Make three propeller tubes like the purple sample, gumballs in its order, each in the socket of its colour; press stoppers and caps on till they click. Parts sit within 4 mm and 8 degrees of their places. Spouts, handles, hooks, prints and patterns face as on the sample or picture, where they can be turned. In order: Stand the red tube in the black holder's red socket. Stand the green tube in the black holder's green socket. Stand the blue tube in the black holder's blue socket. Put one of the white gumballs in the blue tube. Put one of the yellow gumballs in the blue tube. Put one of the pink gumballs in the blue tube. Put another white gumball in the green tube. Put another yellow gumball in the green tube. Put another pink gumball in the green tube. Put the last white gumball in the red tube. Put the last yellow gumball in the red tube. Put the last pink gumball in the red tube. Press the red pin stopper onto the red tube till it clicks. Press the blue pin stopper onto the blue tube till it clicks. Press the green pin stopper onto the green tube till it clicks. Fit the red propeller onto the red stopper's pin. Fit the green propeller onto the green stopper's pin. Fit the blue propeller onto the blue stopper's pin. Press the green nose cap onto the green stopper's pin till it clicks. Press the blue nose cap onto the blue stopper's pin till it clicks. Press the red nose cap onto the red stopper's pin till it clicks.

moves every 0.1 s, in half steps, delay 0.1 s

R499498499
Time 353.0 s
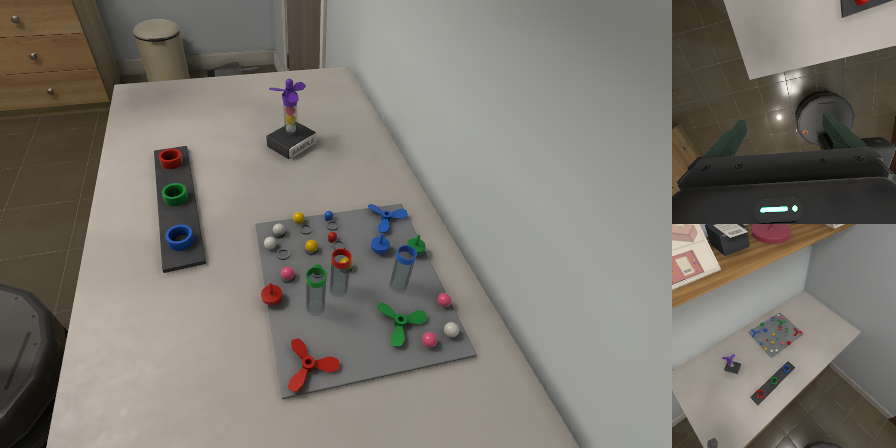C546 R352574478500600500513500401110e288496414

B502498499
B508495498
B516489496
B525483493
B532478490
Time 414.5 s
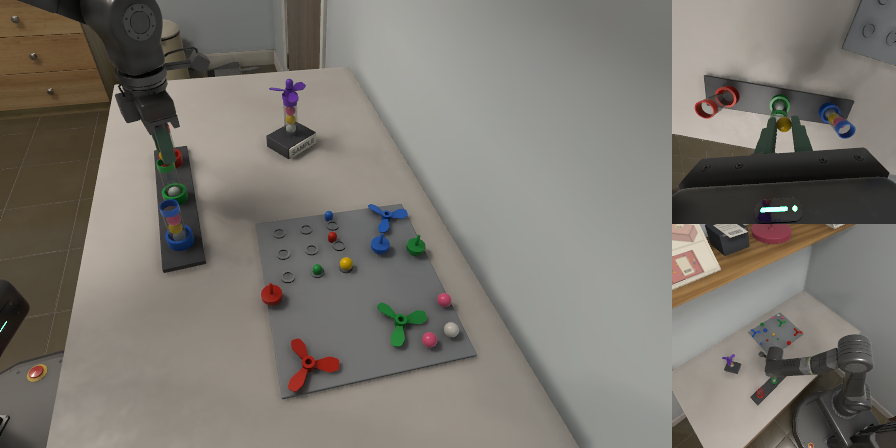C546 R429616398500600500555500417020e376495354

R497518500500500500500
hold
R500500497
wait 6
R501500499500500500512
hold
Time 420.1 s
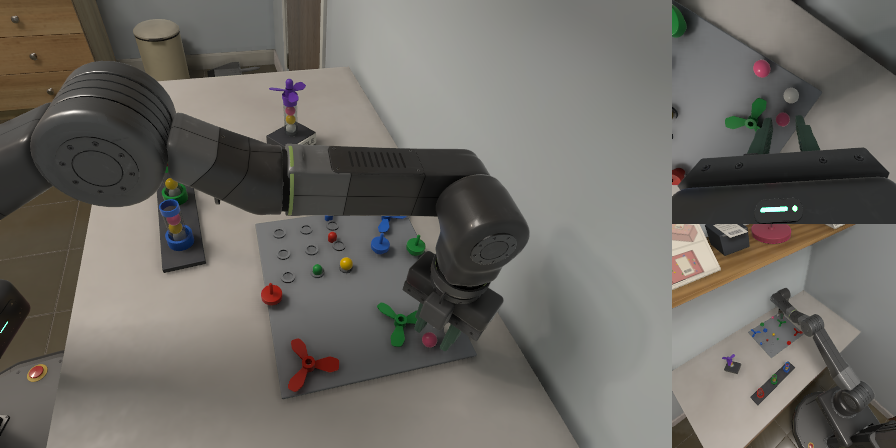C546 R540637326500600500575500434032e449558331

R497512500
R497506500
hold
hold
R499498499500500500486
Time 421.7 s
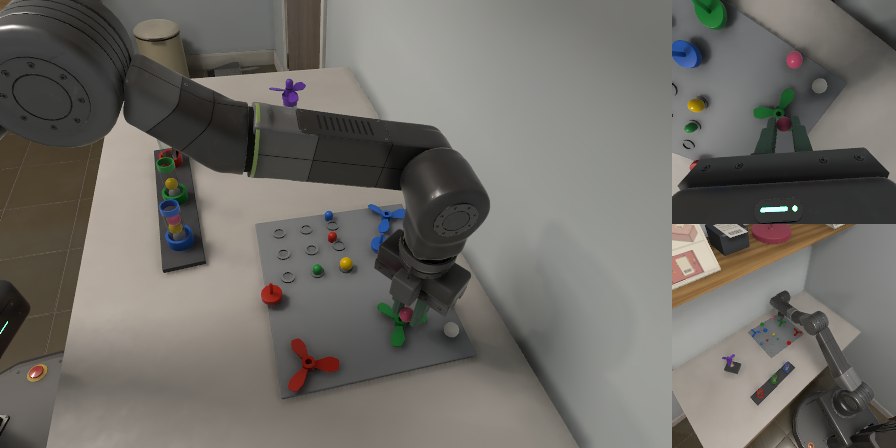C546 R525631335501600500575499434020e437535336

R410470556
R410472556
R410474559
R410476559
R408476558
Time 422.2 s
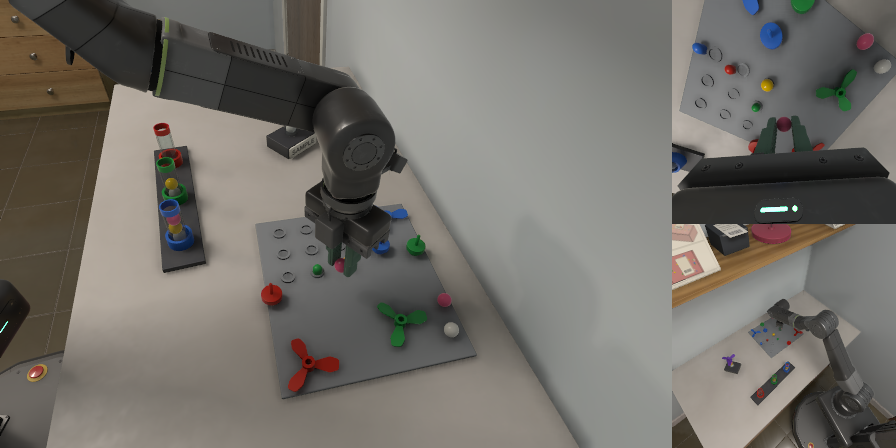C546 R501623351500600500575499434020e420516343

R408478558
R408480558
R408480558
R408480558
R408482558
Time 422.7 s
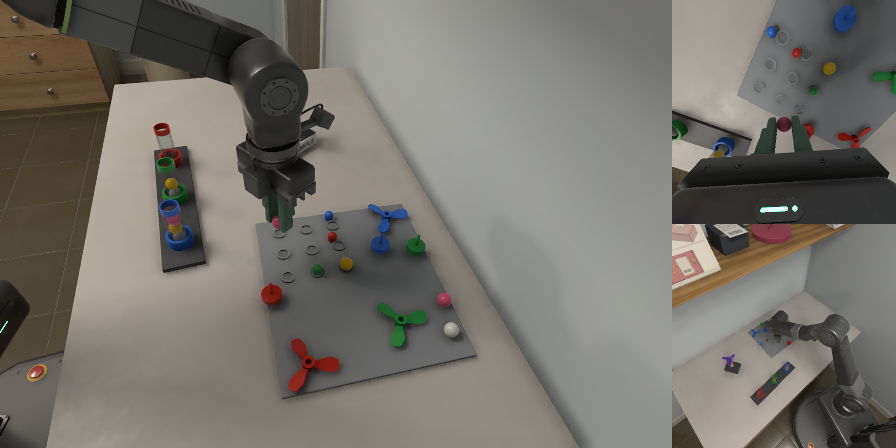C546 R477618367500600500575499434020e402505348

R408484558
R408486558
R408486558
R408488558
R408490558
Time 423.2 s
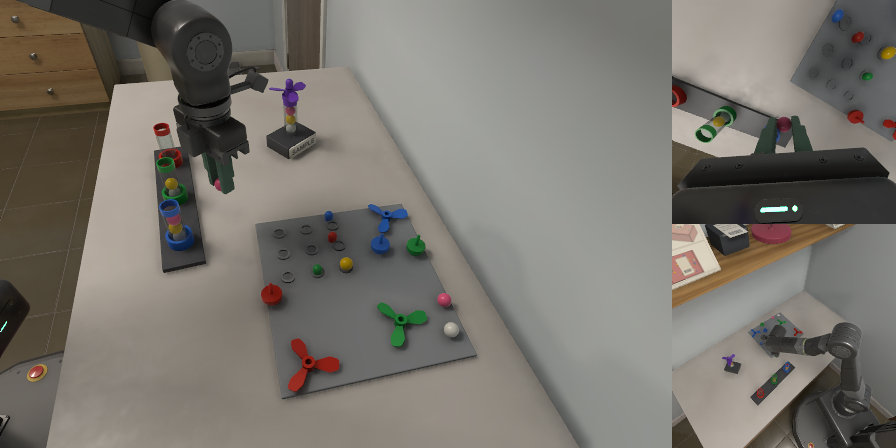C546 R452614383501600500575499434020e386498351

R410494556
R413500553
R427508545
R446516533
R471522516
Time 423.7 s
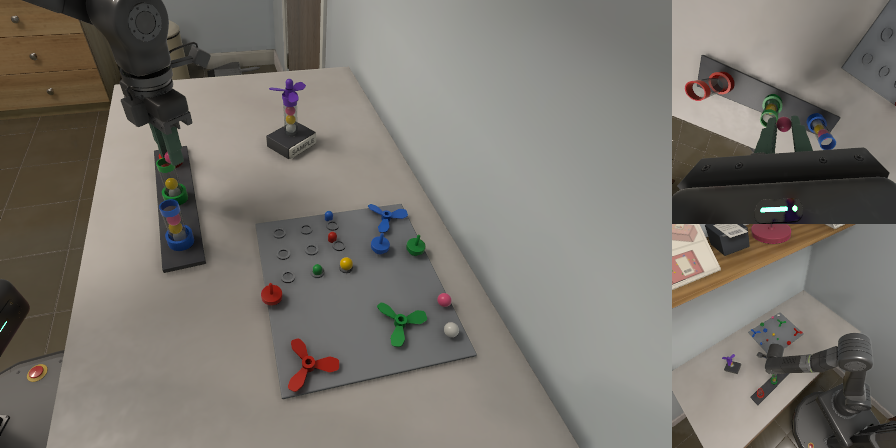C546 R431614397501600499575499434020e376495354

R490522504
hold
R500502497
hold
hold
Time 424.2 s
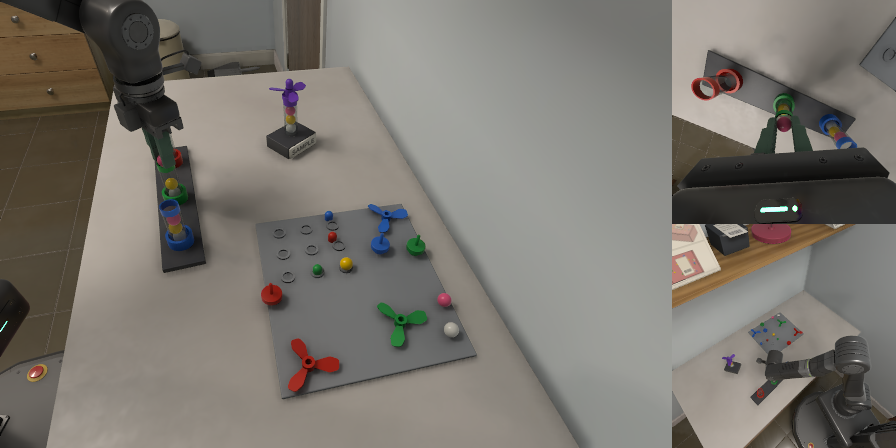C546 R428619399500600500575500434020e376496356

hold
hold
hold
R500500497
hold
hold
hold
R499498499500500500512
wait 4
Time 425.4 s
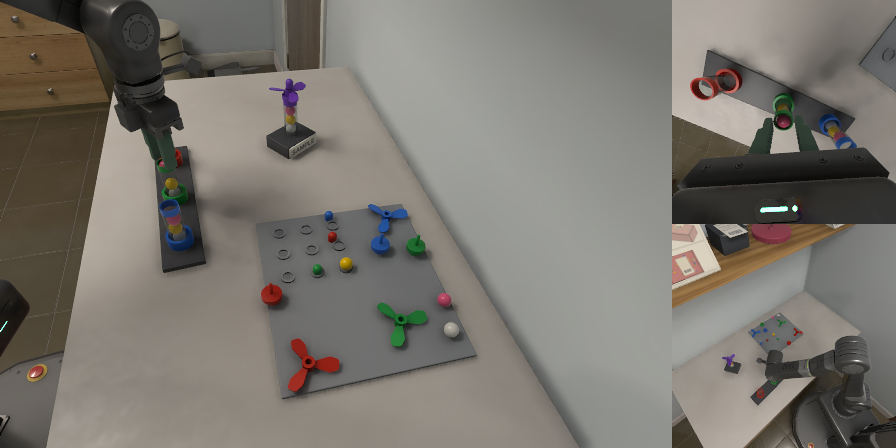C546 R428619399500600500575500434032e376496356

hold
R503492497
R506482494
R526478484
R553480468
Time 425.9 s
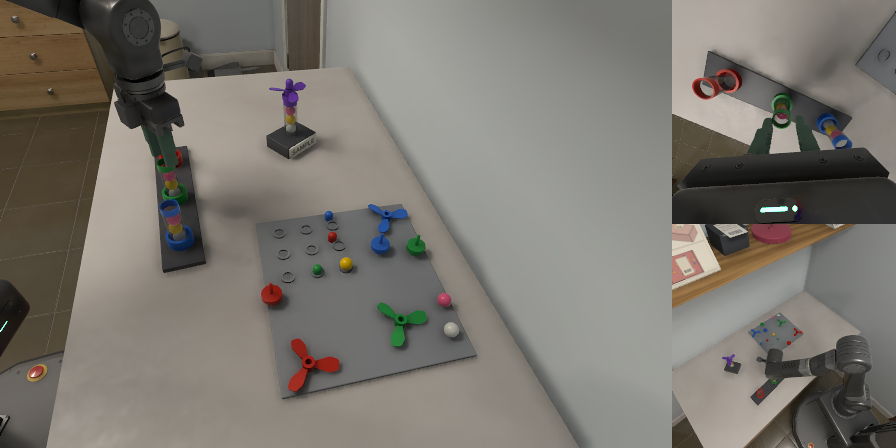C546 R430616397500600500575500434032e376496354

R577488453
R590496447
R594500445501500499500
R594504445503502497500
R594504442
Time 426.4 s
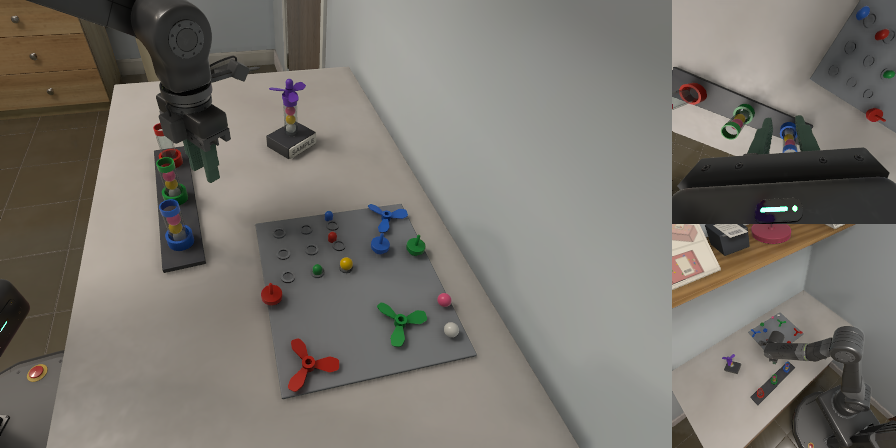C546 R451615386500600501575501434032e386498352

R594506442501502496500
R593508444501504496500
R593510444503504497500
R594512445504504496500
R594512445503506494500
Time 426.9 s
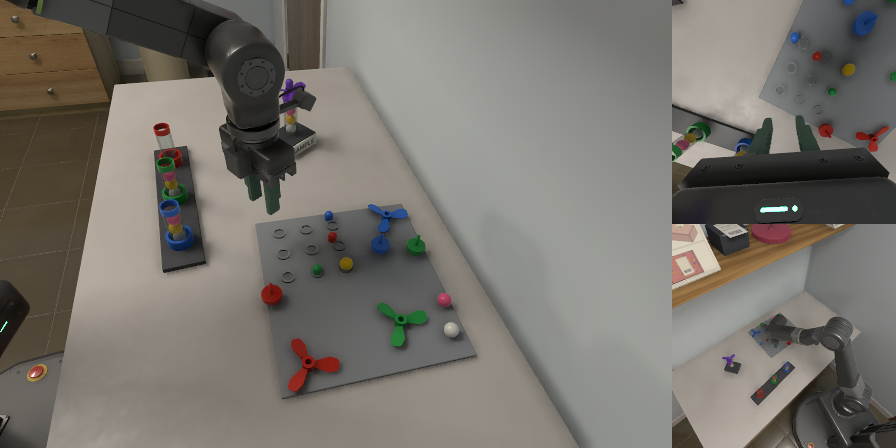C546 R480618369502600504572501431032e405506347

R592512445503506494500
R592512445503504494500
R592514445504506493500
R592514445506506494500
R592516445504506496500
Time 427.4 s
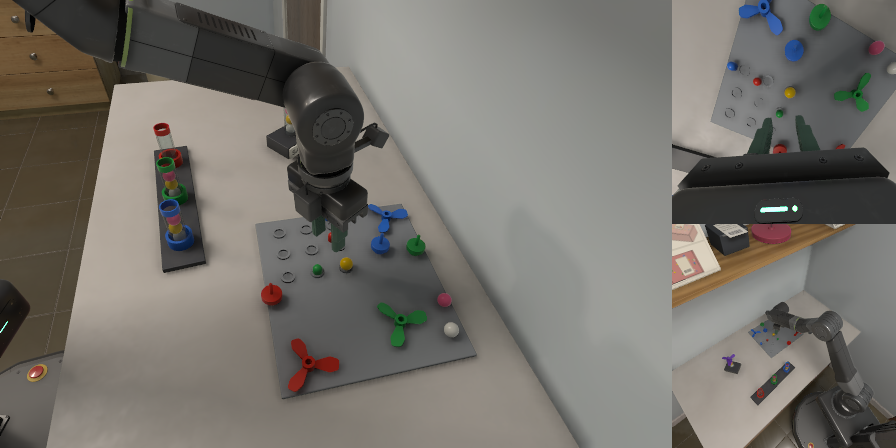C546 R506622355507600507569501427032e421518342

R593518444503504494500
R592518445503504494500
R592518445503506494500
R590522447503504494500
R589524448503504494500
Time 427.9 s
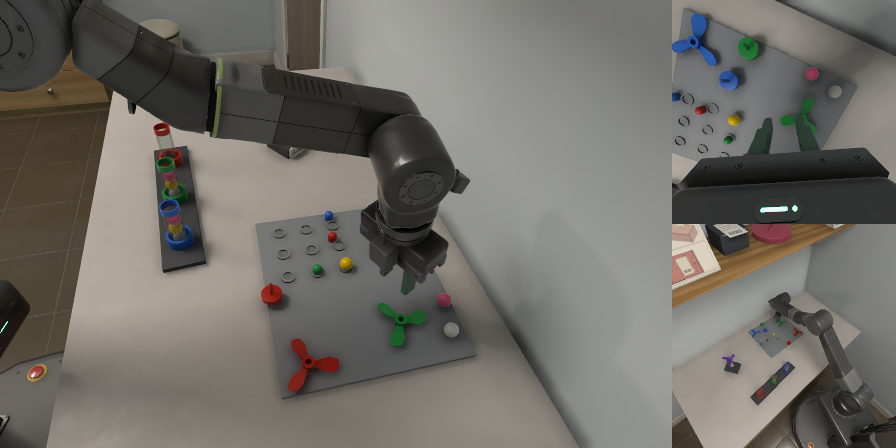C546 R532627340511599510566500424032e438536335

R580526453
R567526460503502497500
R549522470503502497500
R529516481
R513510493
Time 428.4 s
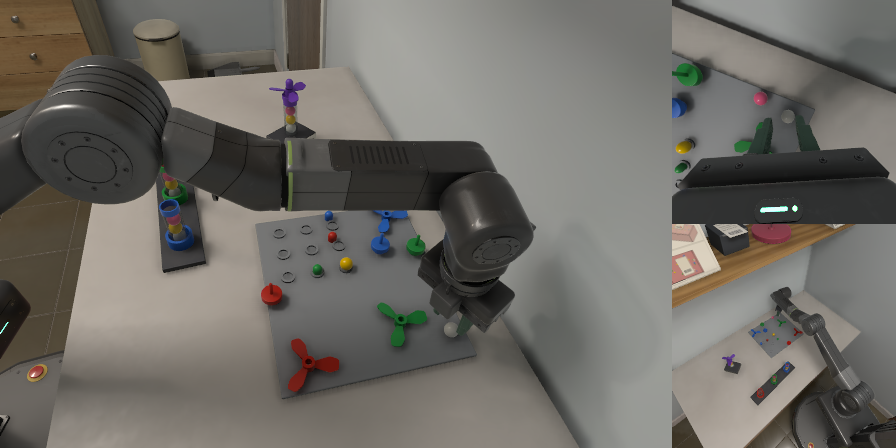C546 R548634331513599511564501423032e449557330

R503504497
hold
hold
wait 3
R497496503
hold
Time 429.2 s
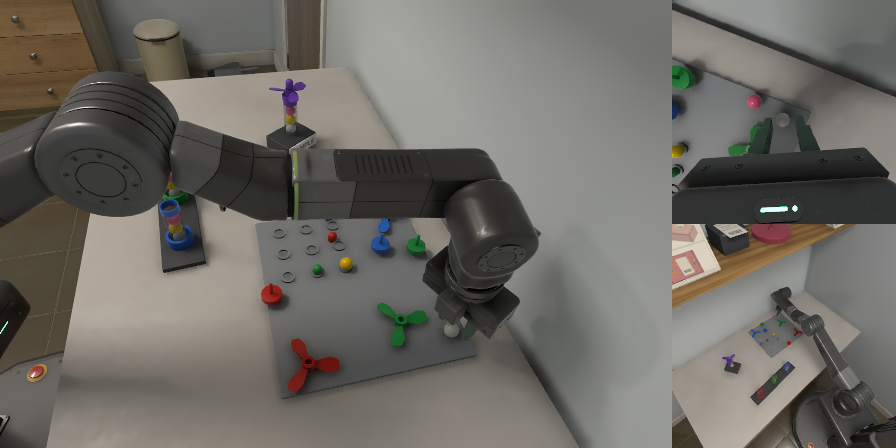C546 R549635330513598511564500423032e450559330

hold
hold
R497510500
R497520500
R497522500
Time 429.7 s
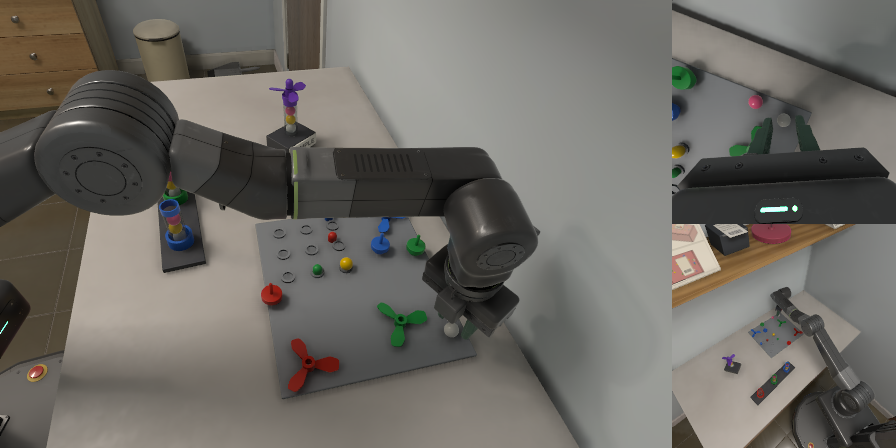C546 R548636331513598511564500423032e450559330

R499518499
R499512499
R499506499
R497500500
hold
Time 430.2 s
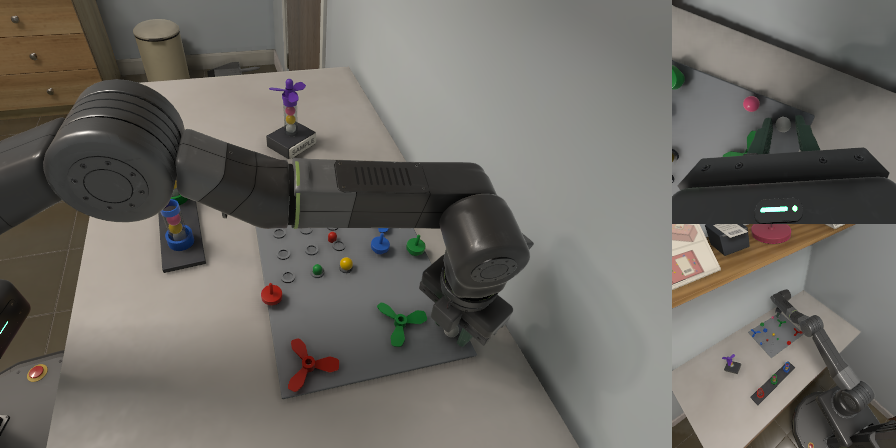C546 R549640331513598511564500423032e450561330

hold
R497498500500500500486
hold
hold
hold
R497496500500500500496
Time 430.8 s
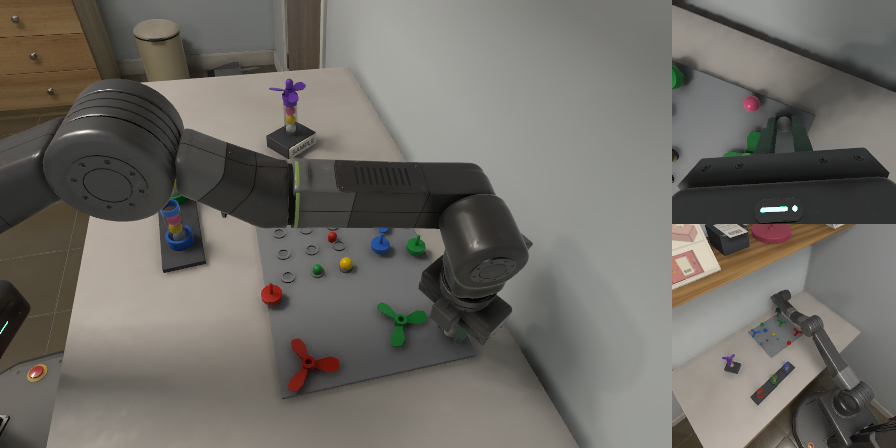C546 R548640331513599511564500423021e450561330

R494486503
R486474508
R461464526
R437462544
R421462556
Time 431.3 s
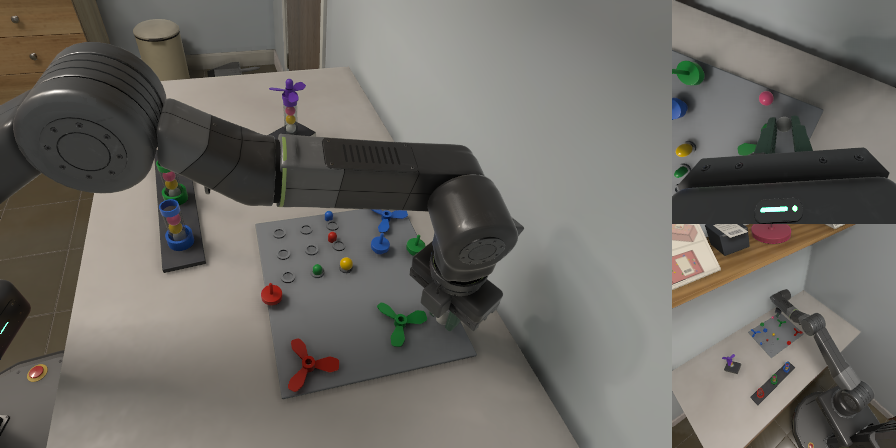C546 R541633336513598511564500423020e444547333

R413468562
R411472563
R411474563499500501500
R411476563
R411478563497500503500
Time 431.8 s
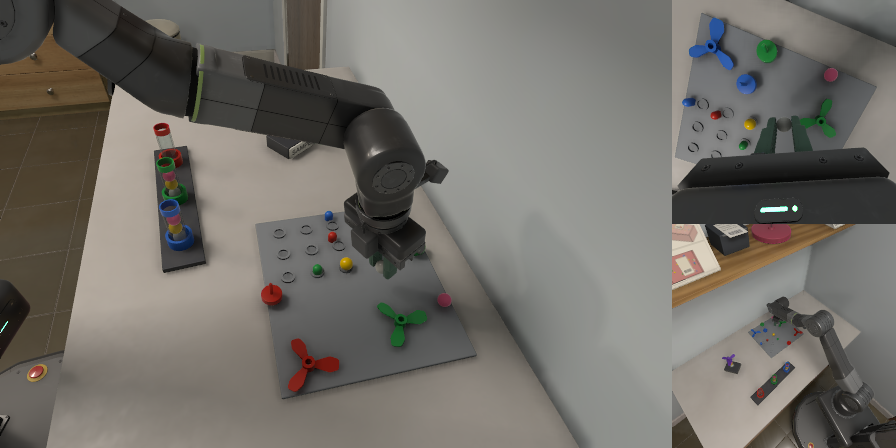C546 R517626353513599510564500423020e428524341

R411478563499500504500
R411478566499500504500
R410480565499500504500
R411480563499500504500
R411482563497500506500
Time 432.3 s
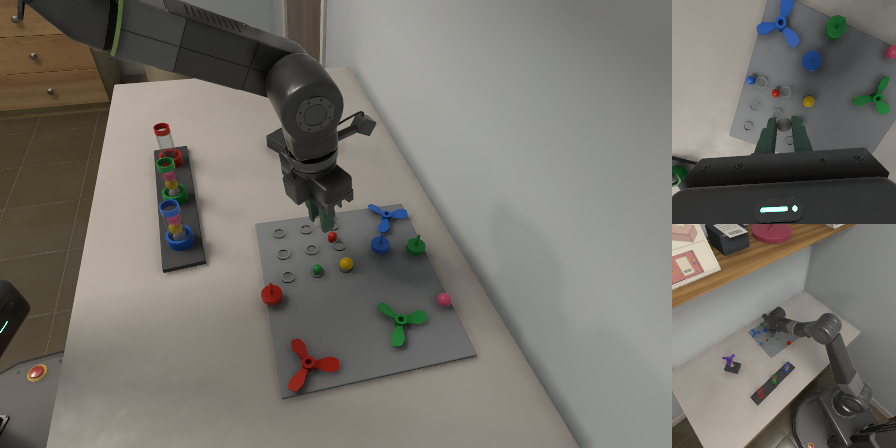C546 R493621371510599508564500423020e412512349

R411482563
R411482563497500503500
R410482562496500504500
R410486565497500506500
R410486565497500506500
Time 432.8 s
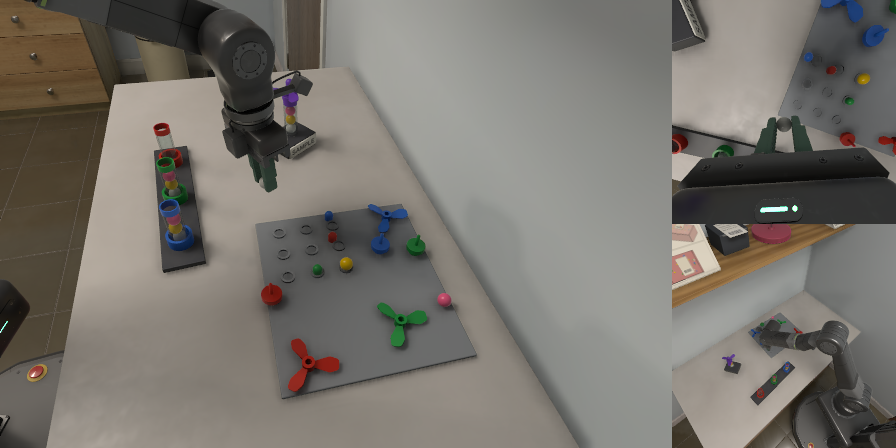C546 R469617389507600505564499423020e397504355

R411486563499500504500
R408486563499500504500
R408488563499500504500
R410490565497500506500
R411492563
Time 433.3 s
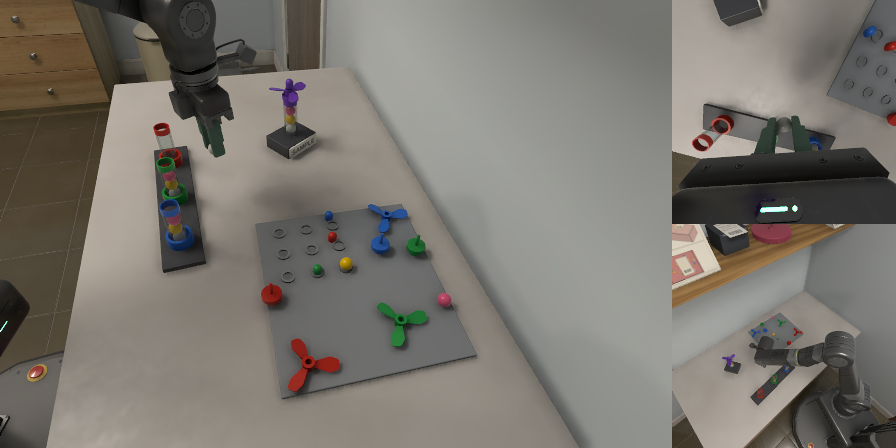C546 R445614407503600502564500423020e384501361

R411492563499500504500
R411496563
R414502561499500501500
R427510551499500501500
R444516540500500503500
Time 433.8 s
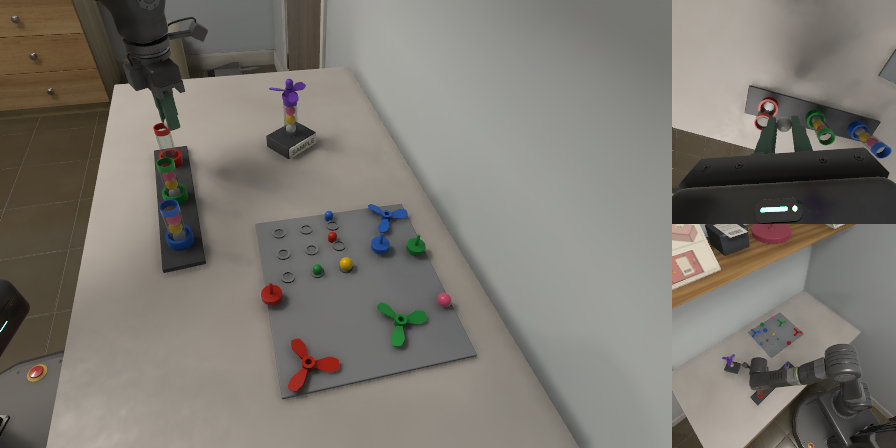C546 R422614423501600500564499423020e373500367

R470520521
R490520504
R499512499
R501504499
hold
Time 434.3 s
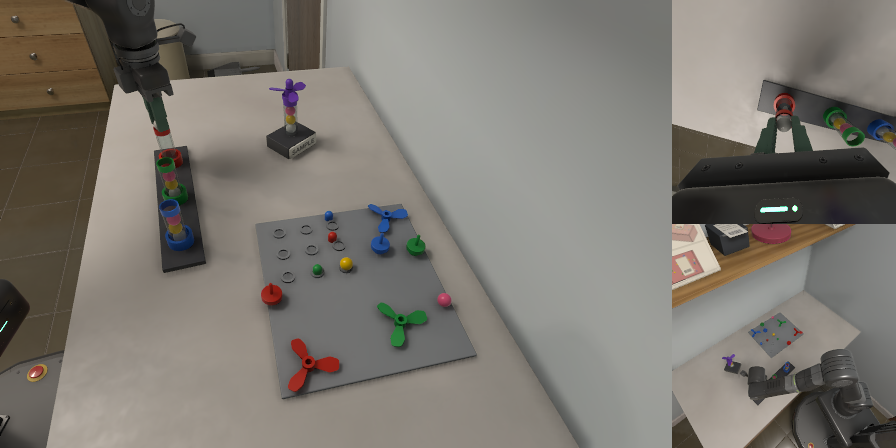C546 R418618426500600500564500423020e373502370

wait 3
R500500497
hold
hold
R500498497
hold
hold
R499500499500500500512
hold
hold
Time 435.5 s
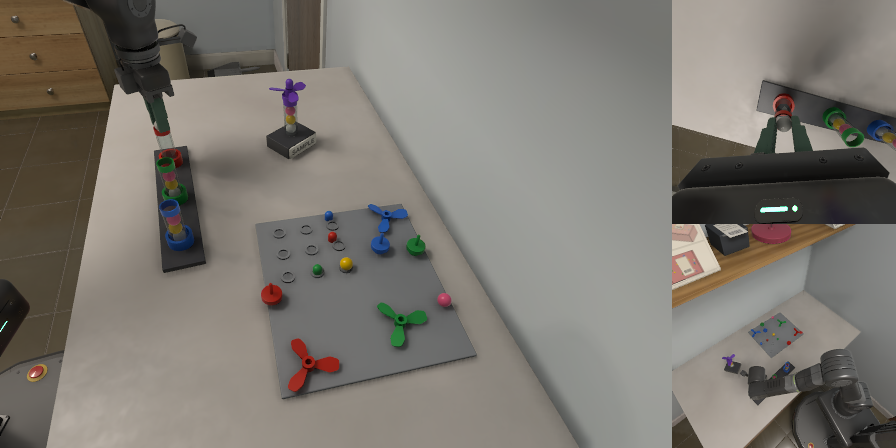C546 R418619426500600500564500423024e373502370

hold
R501492496
R506480494
R522476482
R546480464
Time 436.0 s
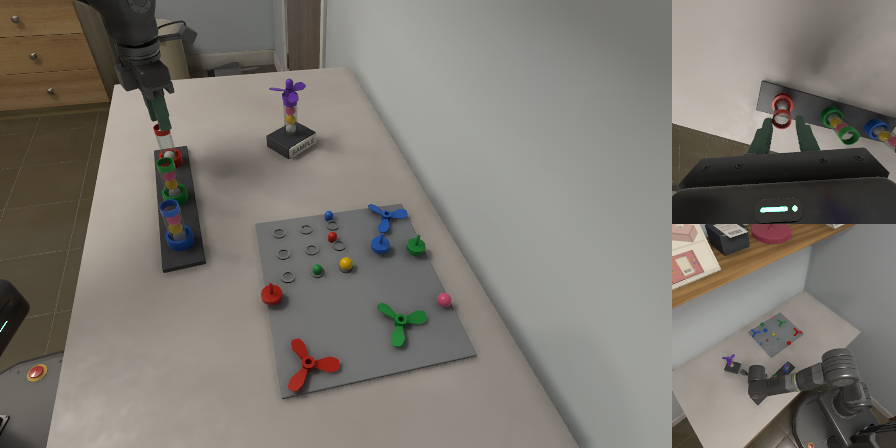C546 R419616425500600500564500423032e373501369

R569488448
R582496441
R586502437
R588506435
R586510434
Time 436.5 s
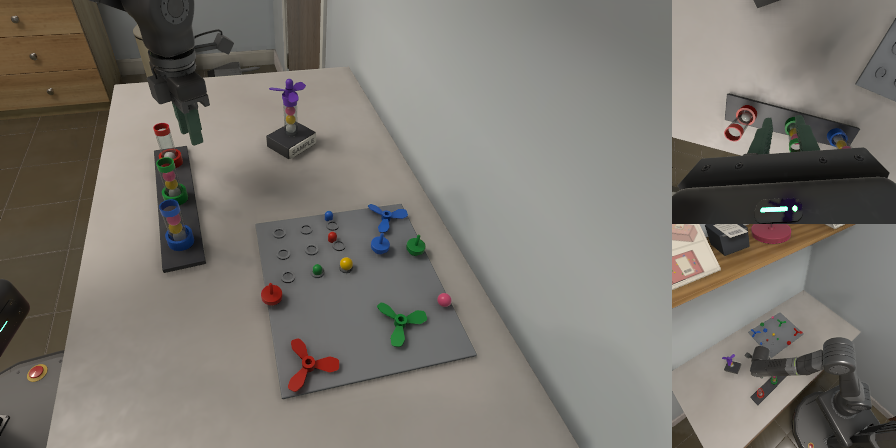C546 R442615409500600501564501423032e384501362

R586512434
R586512434
R585514435
R586516437
R586516437
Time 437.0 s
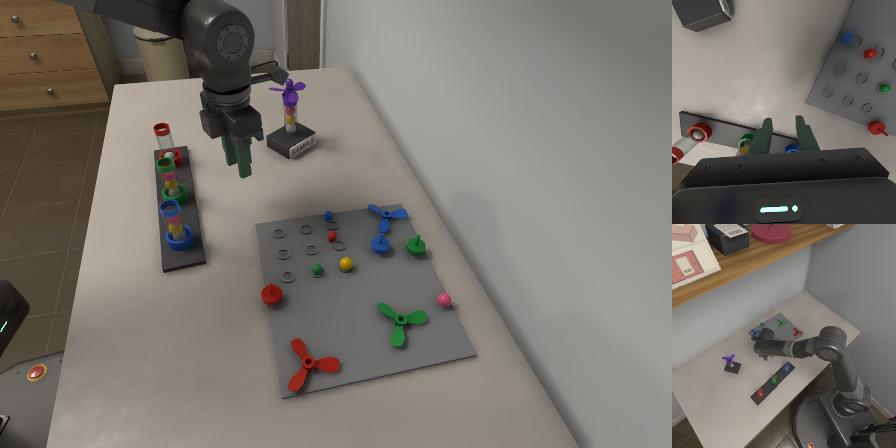C546 R466619392500600500564500423032e398507358

R585518435
R583518437
R583520437
R583522437
R583524437
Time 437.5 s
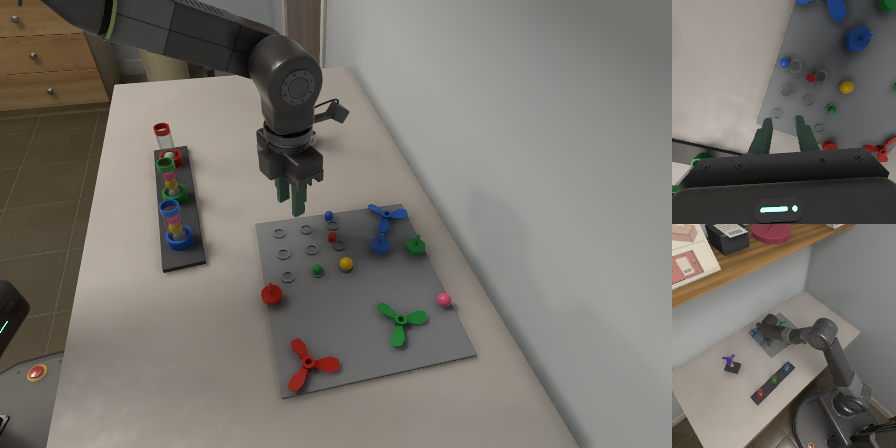C546 R489625375500600500564500423032e415516353

R579526438
R572528445
R560528453
R543526467
R524520479
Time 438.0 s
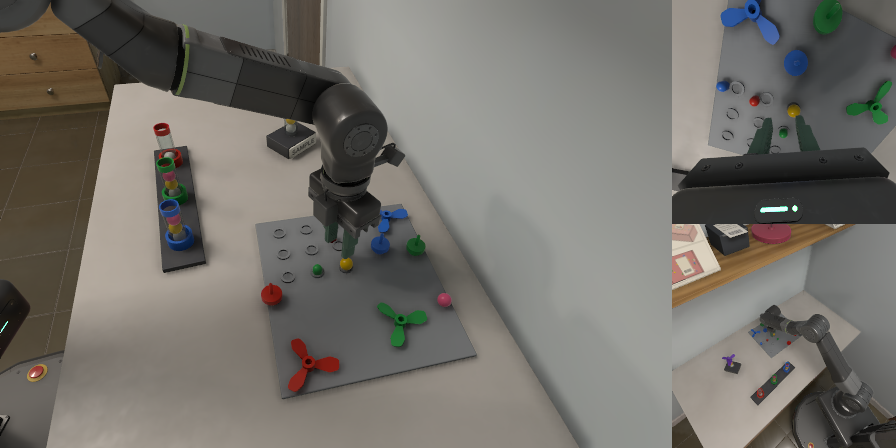C546 R508633362500600500564500423032e428528349

R510512490
hold
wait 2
R499498499
R499500499
R499508499
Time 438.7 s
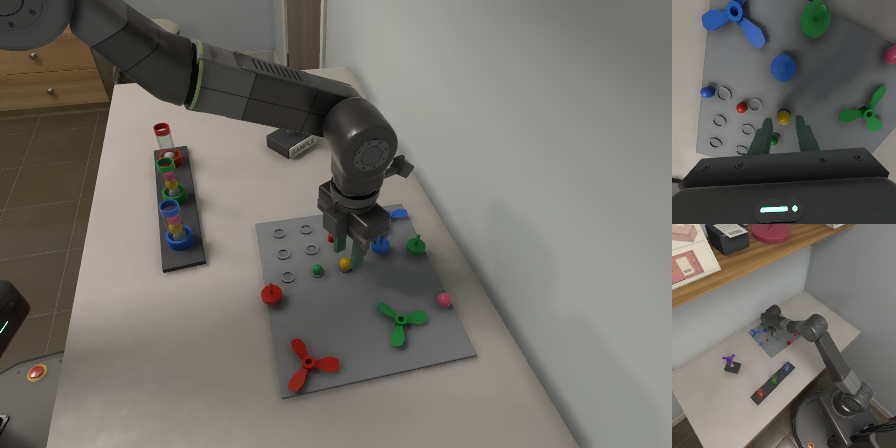C546 R509635361500600500564500423032e430530348

R499518499
R499522499
R497518500
R497510500
R499506499
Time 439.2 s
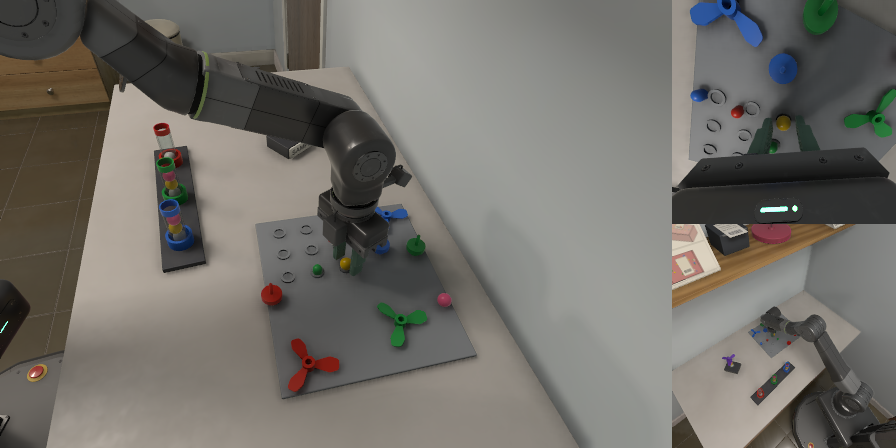C546 R509640361500600500564500423032e431532349

hold
hold
R499498499500500500486
hold
hold
hold
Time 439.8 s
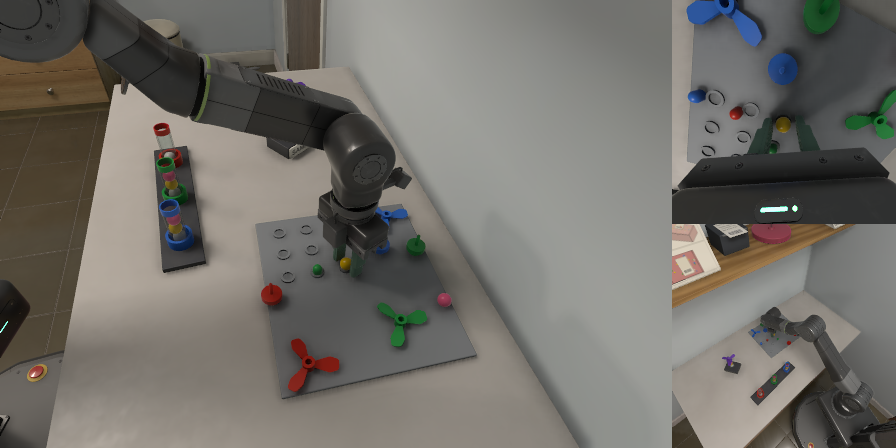C546 R509640361500600500564500423021e432532349

R496496499500500500496
R493484501
R487472507
R467460523
R443454541
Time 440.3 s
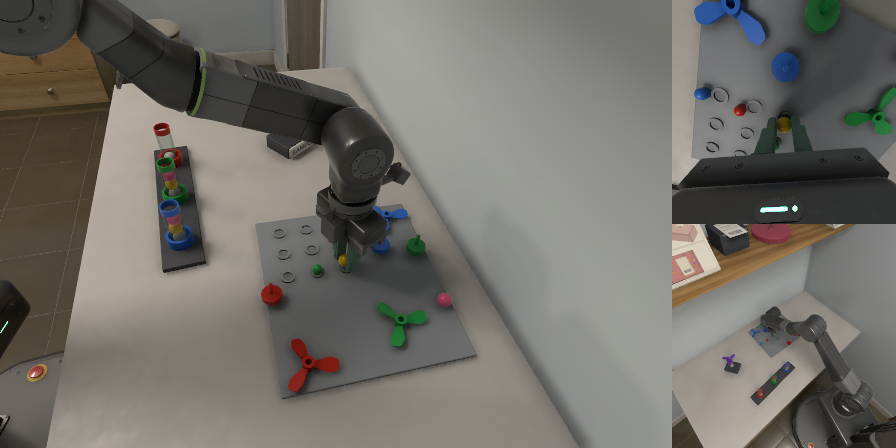C546 R508637361500600500564500423020e430530349

R421456554
R415462559
R413464562
R413466562
R411470561
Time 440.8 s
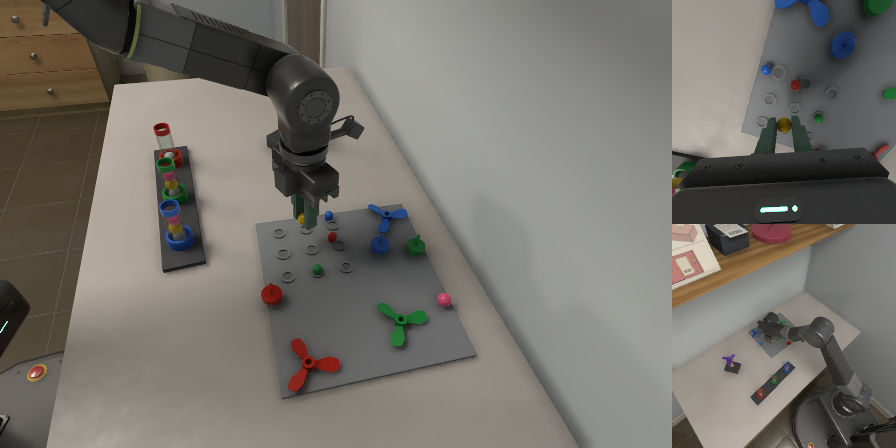C546 R489627376500600500564500423020e415516354

R410472562
R410474562
R410474562
R410476562
R411478563
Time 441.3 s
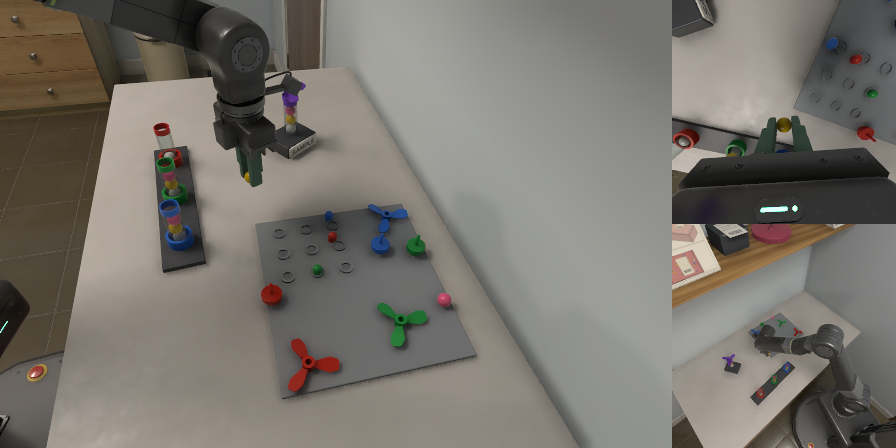C546 R462619395500600500563500423020e394505360

R410478562
R410480562
R408484563
R410486565
R411490563
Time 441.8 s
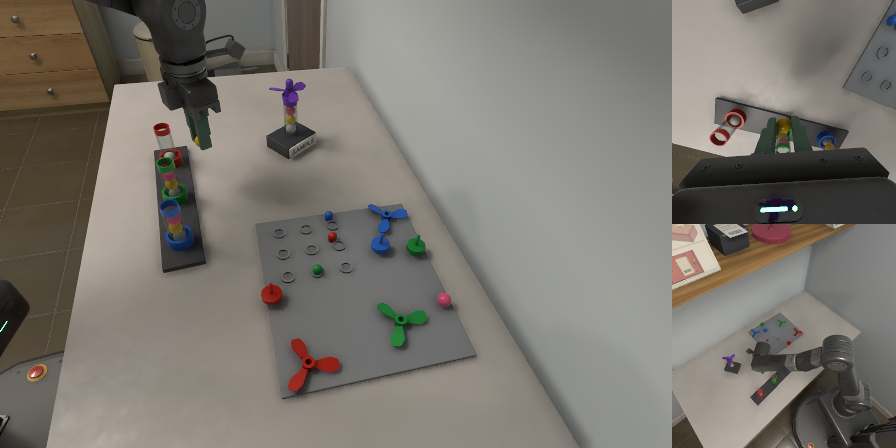C546 R440615410500600500563500423020e382501363

R415496559
R428508550
R444516537
R469522519
R490522504
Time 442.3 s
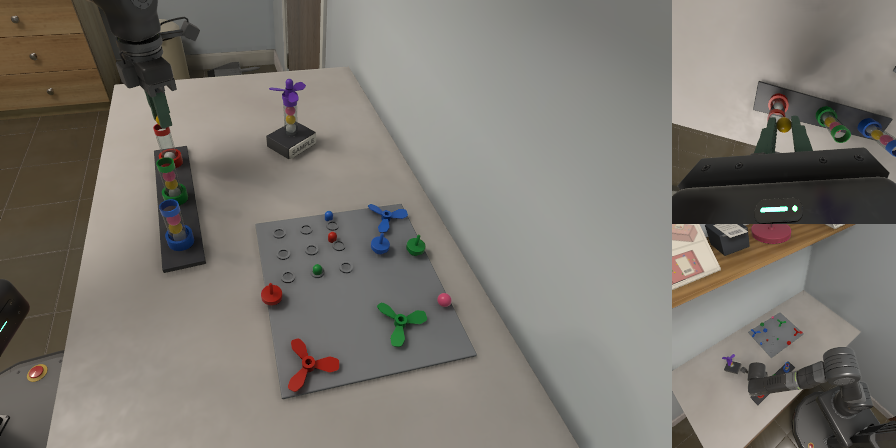C546 R418616426500600500564500423020e373501369

hold
R501504499
hold
hold
R499498499500500500512
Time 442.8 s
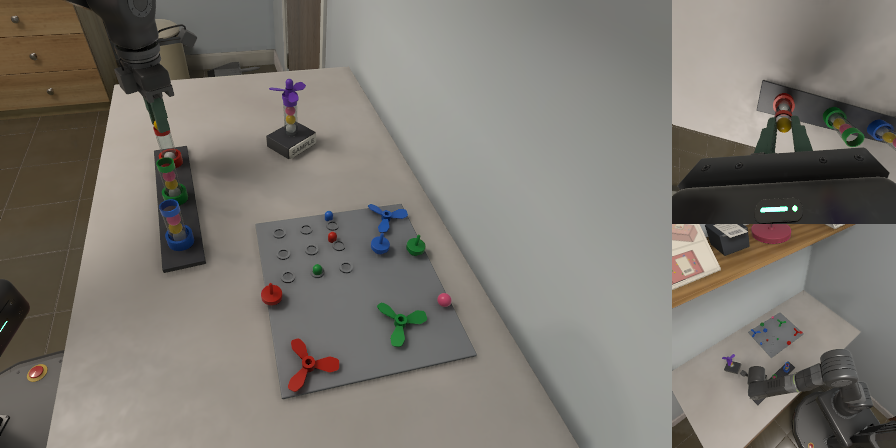C546 R418619426500600500563500423020e373502370

hold
hold
hold
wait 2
R500496497
R506488494
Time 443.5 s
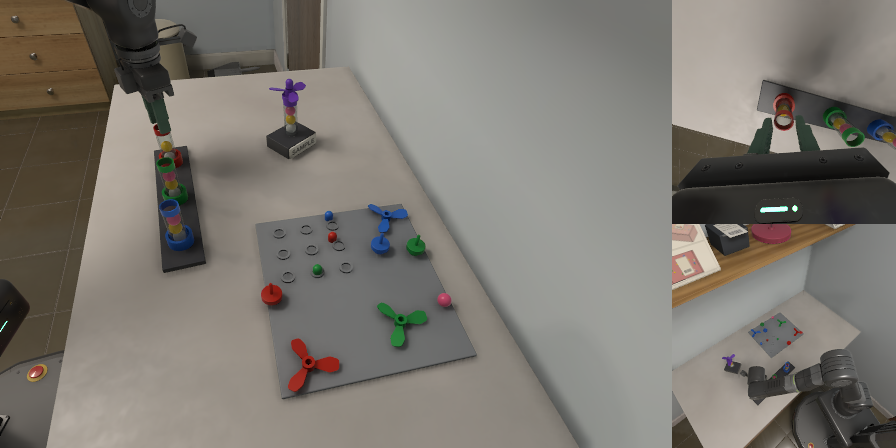C546 R418619426500600500564500423032e373502370

R514478489
R539478474
R566482456
R585490444
R592496440
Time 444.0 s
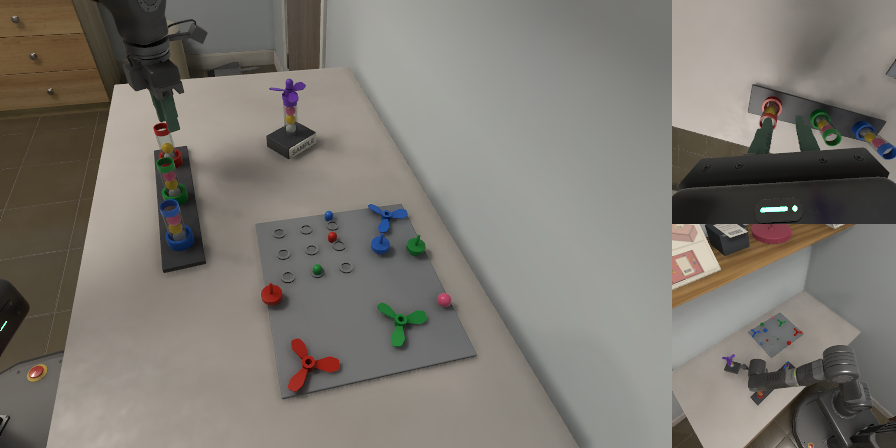C546 R429614419500600500564500423032e378501365

R593502438
R593504438500500497500
R593506438501502496500
R593506438
R593508438503502497500
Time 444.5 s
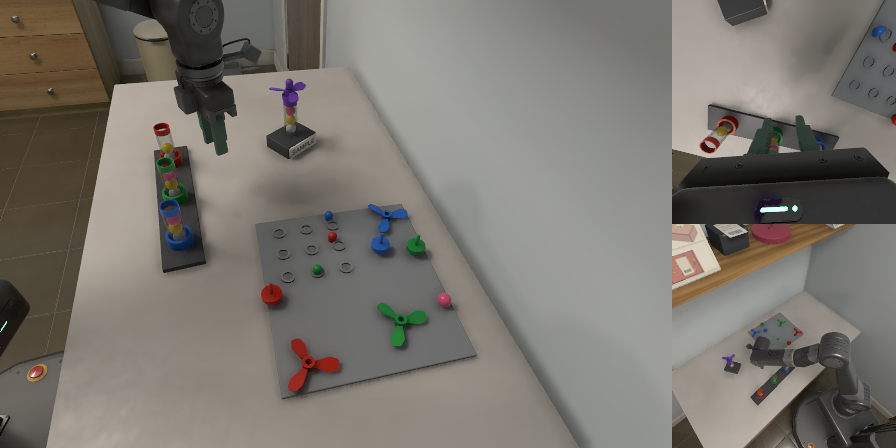C546 R452615405501600501563500422032e389503362

R592510440503502494500
R592508440503504494500
R592508440503504494500
R592510440503502494500
R590512438503502494500
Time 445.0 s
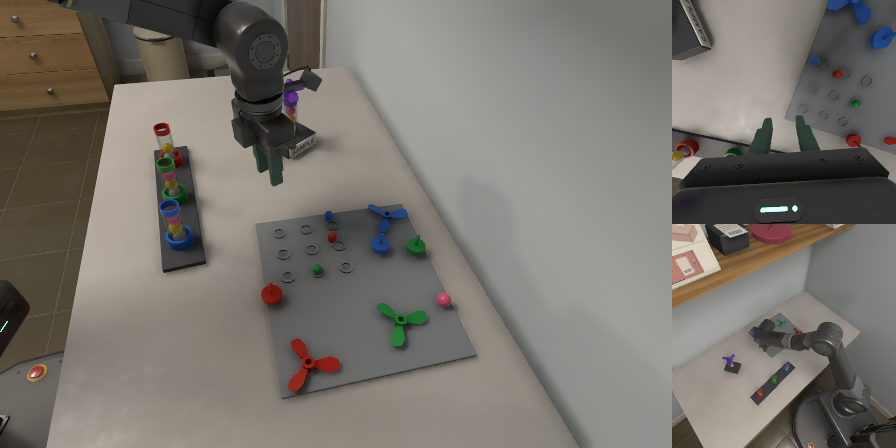C546 R480618387504600504561500421032e407511355

R590512438503504494500
R592512440503504494500
R592514440503504494500
R590516438503504494500
R590516438503502494500
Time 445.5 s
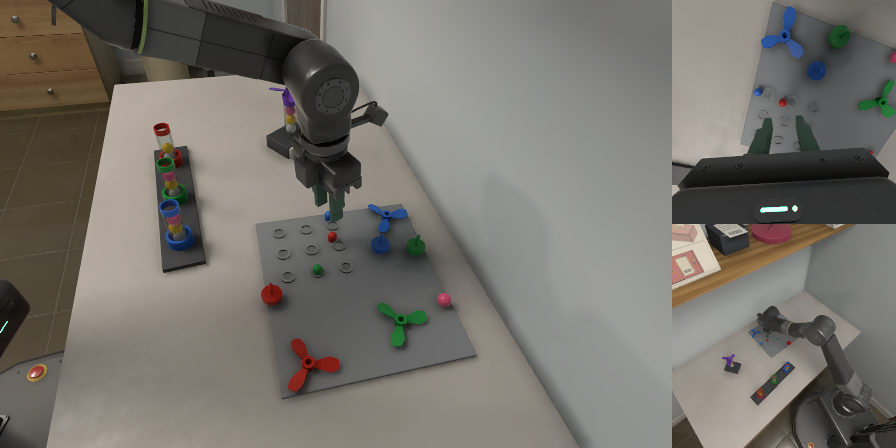C546 R506622371508599506558500419032e422521349

R590516441503502494500
R590516441503504494500
R590518438
R589522439501502496500
R586524442501502496500
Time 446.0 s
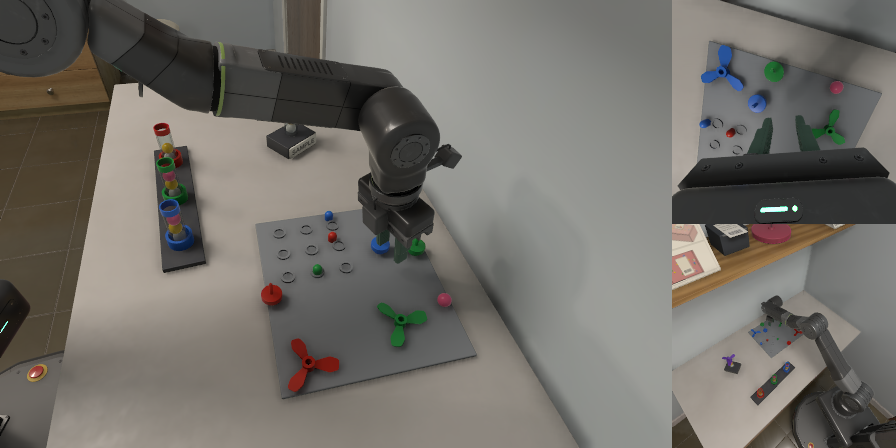C546 R529627356512599508557500418032e435535343

R575524451501502496500
R559524460
R539518474
R522512485501500499500
R507506493
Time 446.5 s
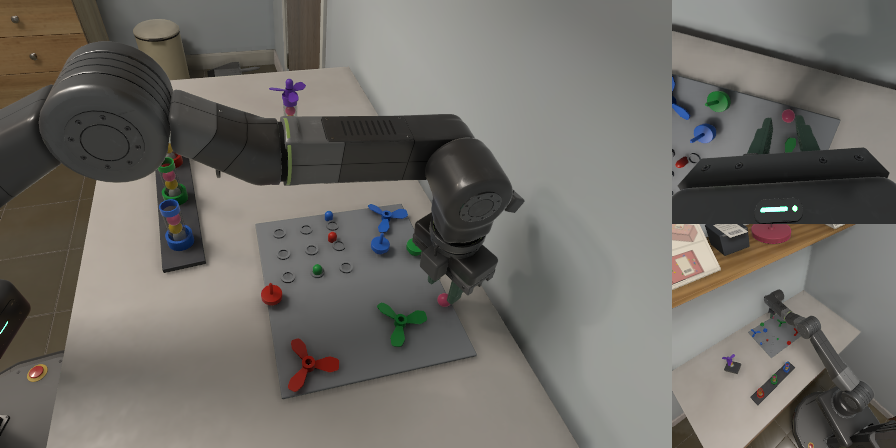C546 R547634344513599509556500417032e448557338

hold
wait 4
R497498500
hold
hold
hold
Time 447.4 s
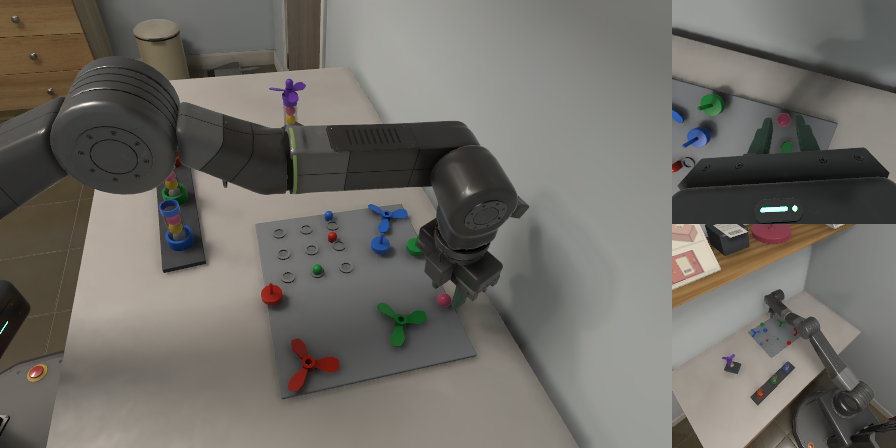C546 R548635344514599510556500417032e449559337

R497508500
R497518500
R497522500
R499518499
R499512499
R499506499
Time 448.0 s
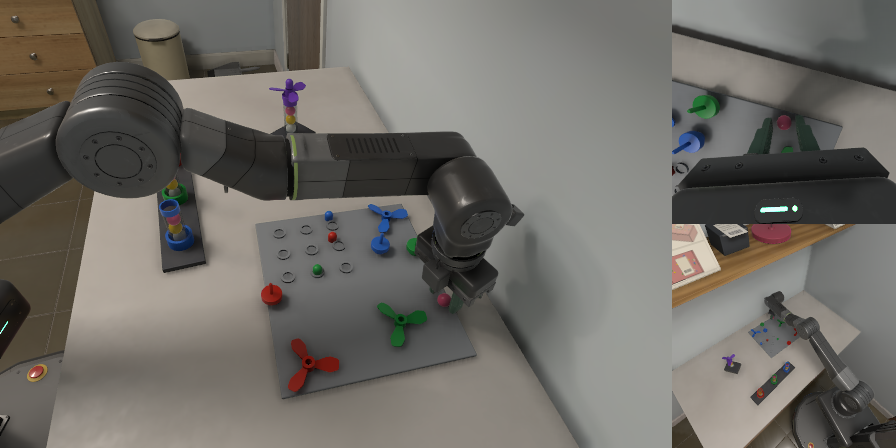C546 R548639344514599510556500417032e449561337

hold
hold
R497496500501502499486
hold
R499498499499500499500
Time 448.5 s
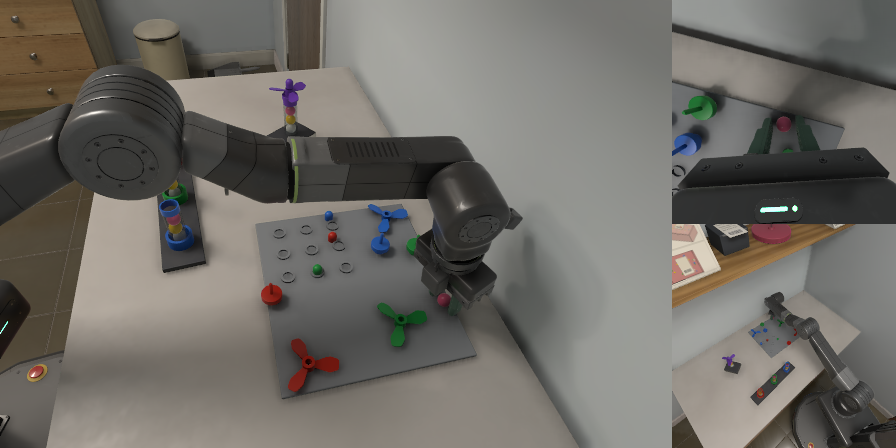C546 R548640344514598510555500416032e449560337

hold
hold
R497498500500500500496
R497496500
R493486501
R486474505
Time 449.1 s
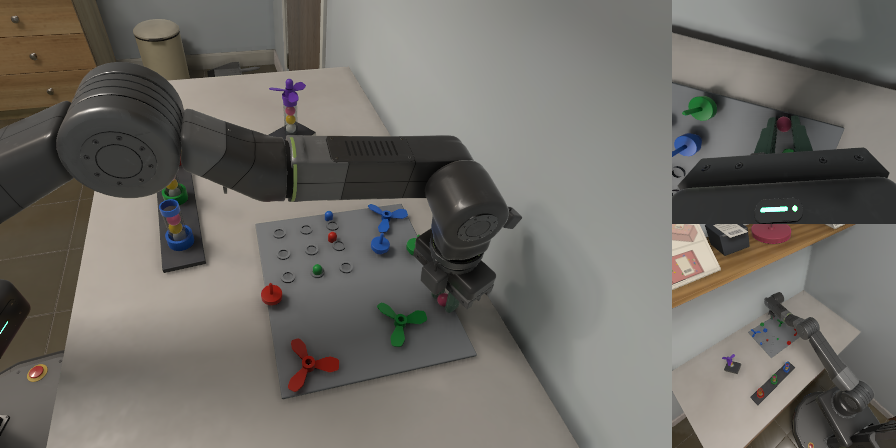C546 R548640344515599509555500417020e449559338

R464464521
R438462537
R420464549
R413468553
R411472555500500503500
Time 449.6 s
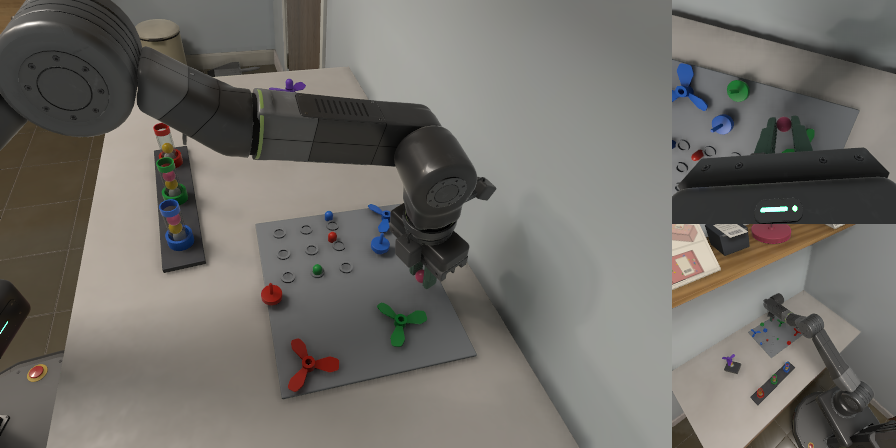C546 R536632351515598509555499417020e440542341

R411472555
R411474555500500503500
R411476555499500504500
R411478555
R410480556499500504500
